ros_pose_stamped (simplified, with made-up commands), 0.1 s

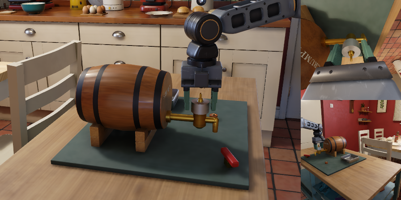R 548 250 121, -1 1 -100, -100 -5 0, 53. Camera 531 1060 438, 16 -92 -36, -99 -17 -1
pose: {position: {x: 0.5475, y: 0.2498, z: 0.1205}, orientation: {x: -0.725, y: 0.689, z: 0.005, w: 0.001}}
gripper: {position: 0.0533}

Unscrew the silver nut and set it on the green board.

pose: {position: {x: 0.5475, y: 0.2500, z: 0.1206}, orientation: {x: -0.546, y: 0.838, z: 0.003, w: 0.002}}
gripper: {position: 0.0527}
